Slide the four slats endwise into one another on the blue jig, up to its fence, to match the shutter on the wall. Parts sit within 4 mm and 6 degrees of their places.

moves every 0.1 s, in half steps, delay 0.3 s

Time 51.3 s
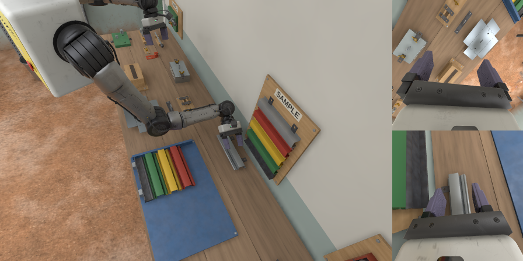C550 R557710402527558423406499466056e467676408 L459646512523592469439489422094e377615564

hold
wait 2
R500514502
R503528506
R505540509
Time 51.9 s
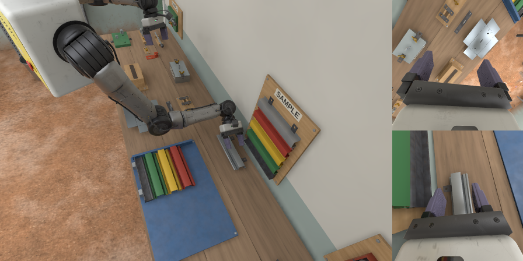C550 R557710403527559424406499466056e469675408 L459646512523592469439489422094e377615564

R507546509
R505540505
R500530502
R500516500
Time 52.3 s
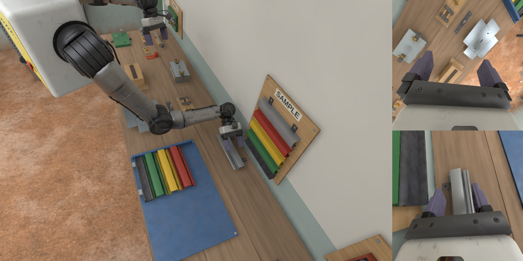C550 R558715404527558424406499466056e470675409 L459646512523592469439489422094e377615564

hold
hold
R500500500500500500460
R498500500500500500460
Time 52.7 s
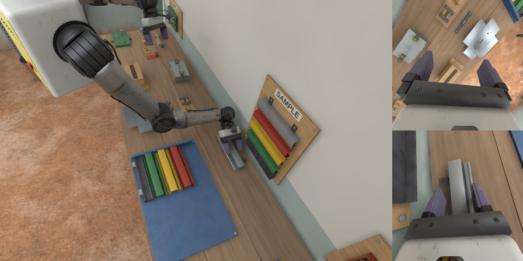C550 R558722404527558424406499466056e473673410 L459646512523592469439489422094e377615564

R500500500500500500460
R500500500
hold
R500500500500500500460
R500500500500500500463
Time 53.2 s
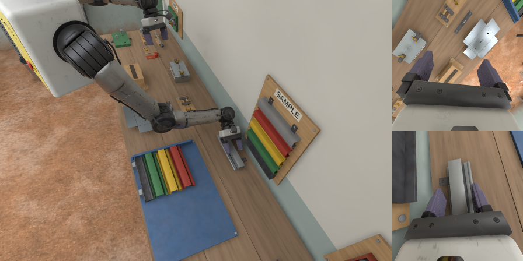C550 R559722404527558424406500466051e472673410 L459646512523592469439489422094e377615564

hold
R500498500
R500486500
R500468500
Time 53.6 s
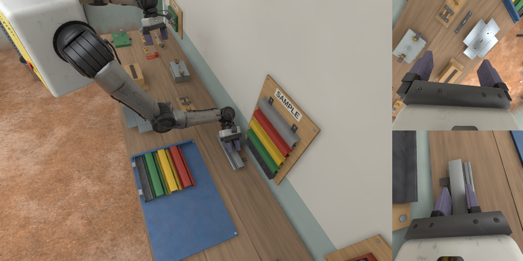C550 R559722404528558424406500466031e473673410 L459646512523592469439489422094e377615564

R500444500
R499430494
R492444471
R482468446e472518470
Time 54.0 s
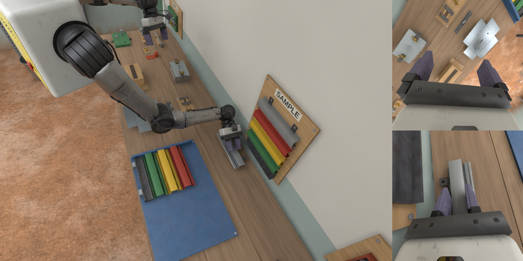C550 R558717404528559424406500466031e472674410 L459646512523592469439489422094e377615564

R473488421
R467498406500498500500
R464500398
R463500396
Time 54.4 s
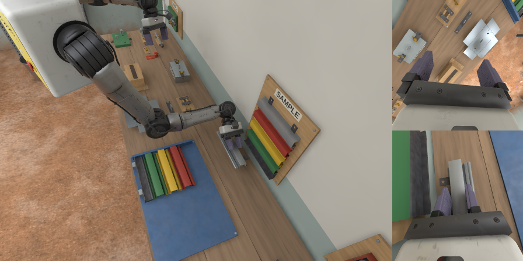C550 R556707396528559424406500466031e467677405 L459646512523592469439489422094e377615564

R466500398498498500500
R466500398
R464500400
R464500400
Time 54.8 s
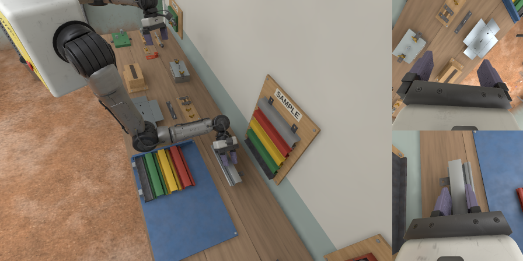C550 R548707374528559424406500465031e457681391 L459646512523592469439489422094e377615564

R464500398e456498442
R464502400500498500500e456496445
R467506406
R470514413
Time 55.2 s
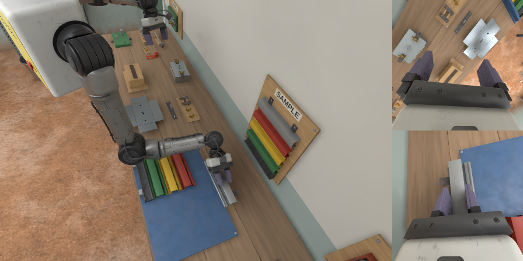C550 R540707352529558424407499464031e447682376 L459646512523592469439489422094e377615564

R479532438
R487550463
R494548487
R498536498
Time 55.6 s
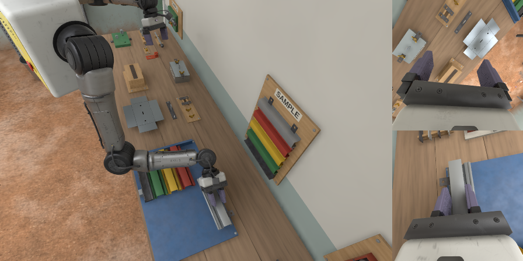C550 R533710332530558424407500463031e438681365 L459646512523592469439489422094e377615564

R500520502
hold
hold
hold
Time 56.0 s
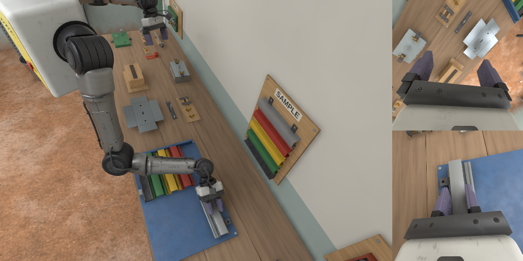C550 R532719329530558424407499463031e437680363 L459646512523592469439489422094e377615564

hold
R497504508500498500500
R494506517
R491504521
R491500523
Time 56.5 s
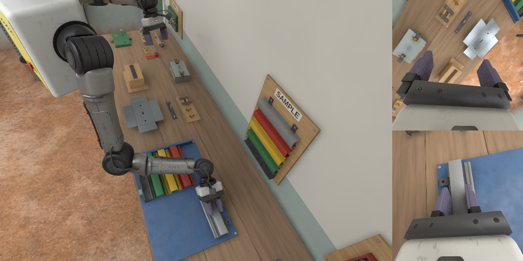C550 R532720329530558424407500463031e437680363 L459646512523592469439489422094e377615564

R488500530
R485500538
R479500551
R473500566e475510540
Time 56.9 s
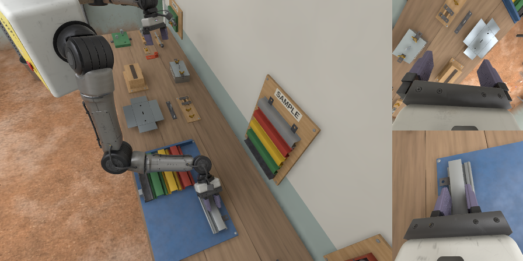C550 R530720334530558425407500462031e435681365 L459646512523592469439489422094e377615564

R470500575e472510546
R470500579
R470500577
R468500577
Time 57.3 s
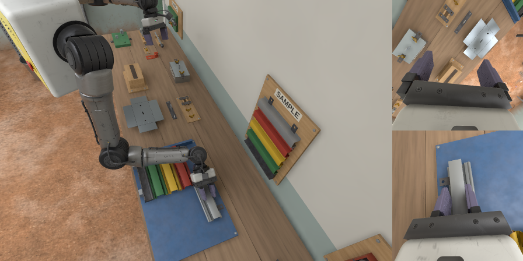C550 R525720346530558425407499462031e431683371 L459646512523592469439489422094e377615564

R468500577
R470498577
R472498573
R473500566
